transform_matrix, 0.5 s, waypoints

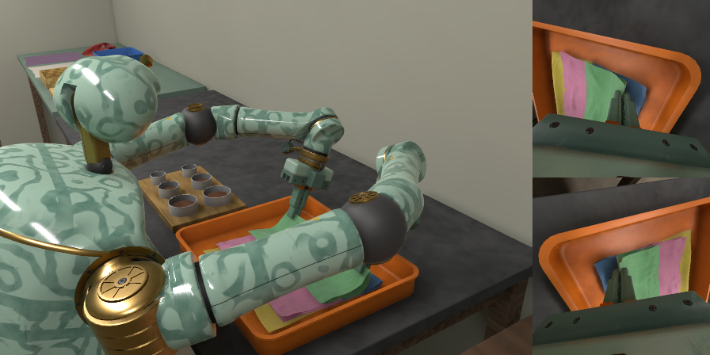R 597 -127 50, -38 1 -92, -92 1 38, 2. L 602 123 51, -40 -1 -92, 92 -2 -40, 2. Base. Camera 57 -733 606, 44 80 -41, 87 -50 -4
right matrix: -0.016 -0.924 -0.382 0.597 -1.000 0.014 0.006 -0.127 0.000 0.382 -0.924 0.050; gripper: 0.002
left matrix: 0.018 0.917 -0.399 0.602 1.000 -0.021 -0.005 0.123 -0.013 -0.399 -0.917 0.051; gripper: 0.002
base: 0.000 0.000 0.000

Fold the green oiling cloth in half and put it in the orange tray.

right matrix: -0.016 -0.908 -0.419 0.619 -1.000 0.012 0.011 -0.126 -0.005 0.420 -0.908 0.037; gripper: 0.004
left matrix: 0.016 0.903 -0.429 0.625 1.000 -0.021 -0.007 0.122 -0.015 -0.429 -0.903 0.038; gripper: 0.004
